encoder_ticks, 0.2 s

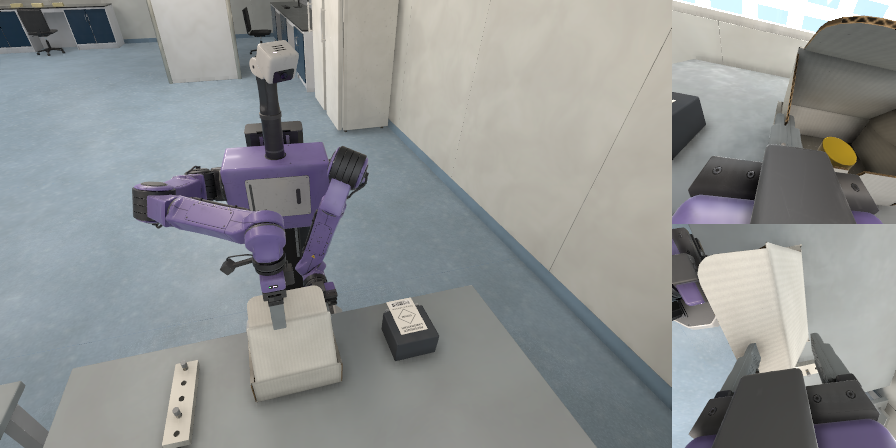R joints 114 14 80 73 -39 -107 -4, 564 -19 228, 14 1 -99, 99 10 14, 74. L joints 128 -9 28 124 -3 106 -51, 532 98 104, 99 11 -11, 11 -99 0, 2. Torso joints 676. Base. Camera 1100 36 867, -79 12 -60, 15 99 0
3345,2210,2960,2883,1607,828,2005,74,3501,1947,2367,3457,2020,3256,1473,2,676,0,0,2048

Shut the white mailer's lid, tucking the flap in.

3305,2197,2940,2861,1614,835,1987,74,3502,1956,2371,3457,2026,3246,1470,1,676,0,0,2048
